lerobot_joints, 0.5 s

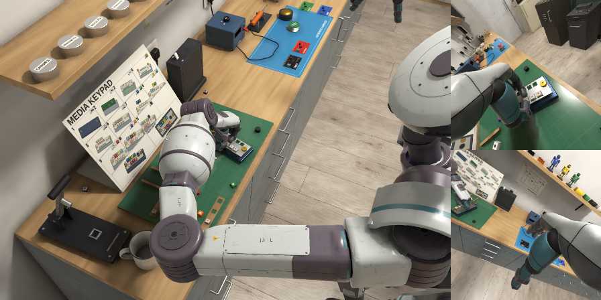R joints 102 132 -47 130 112 -70 12, 327 -561 405, 0 0 -100, 100 -9 0, 119, tips 21 -14 152, 30 130 154, 6 130 155. L joints 106 25 -89 95 101 -56 -39, 645 -136 42, 1 0 -100, 22 98 0, 1, tips 24 -41 133, 28 -70 136, 9 -55 81. Torso joints 439. Camera 262 696 1097, 27 -58 -77, -90 -43 1
{"right_j1.pos": 102.0, "right_j2.pos": 131.6, "right_j3.pos": -46.7, "right_j4.pos": 129.7, "right_j5.pos": 111.8, "right_j6.pos": -70.4, "right_j7.pos": 11.7, "right_grip.pos": 100, "right_thumb_x.pos": 21.3, "right_thumb_y.pos": -13.6, "right_thumb_z.pos": 151.9, "right_index_x.pos": 29.9, "right_index_y.pos": 129.6, "right_index_z.pos": 153.6, "right_middle_x.pos": 5.8, "right_middle_y.pos": 130.3, "right_middle_z.pos": 154.5, "left_j1.pos": 105.8, "left_j2.pos": 24.5, "left_j3.pos": -89.1, "left_j4.pos": 95.3, "left_j5.pos": 101.2, "left_j6.pos": -56.4, "left_j7.pos": -38.7, "left_grip.pos": 1, "left_thumb_x.pos": 24.5, "left_thumb_y.pos": -40.6, "left_thumb_z.pos": 133.4, "left_index_x.pos": 27.8, "left_index_y.pos": -69.5, "left_index_z.pos": 135.5, "left_middle_x.pos": 8.9, "left_middle_y.pos": -55.3, "left_middle_z.pos": 80.8, "t1.pos": 438.8}

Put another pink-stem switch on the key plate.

{"right_j1.pos": 102.0, "right_j2.pos": 131.6, "right_j3.pos": -46.7, "right_j4.pos": 129.7, "right_j5.pos": 111.8, "right_j6.pos": -70.4, "right_j7.pos": 11.7, "right_grip.pos": 100, "right_thumb_x.pos": 21.2, "right_thumb_y.pos": -13.5, "right_thumb_z.pos": 151.9, "right_index_x.pos": 30.0, "right_index_y.pos": 129.5, "right_index_z.pos": 153.6, "right_middle_x.pos": 5.7, "right_middle_y.pos": 130.2, "right_middle_z.pos": 154.5, "left_j1.pos": 105.8, "left_j2.pos": 24.5, "left_j3.pos": -89.2, "left_j4.pos": 95.4, "left_j5.pos": 101.2, "left_j6.pos": -56.4, "left_j7.pos": -38.8, "left_grip.pos": 4, "left_thumb_x.pos": 24.5, "left_thumb_y.pos": -38.5, "left_thumb_z.pos": 133.5, "left_index_x.pos": 27.1, "left_index_y.pos": -71.8, "left_index_z.pos": 135.6, "left_middle_x.pos": 8.9, "left_middle_y.pos": -55.3, "left_middle_z.pos": 80.7, "t1.pos": 438.7}
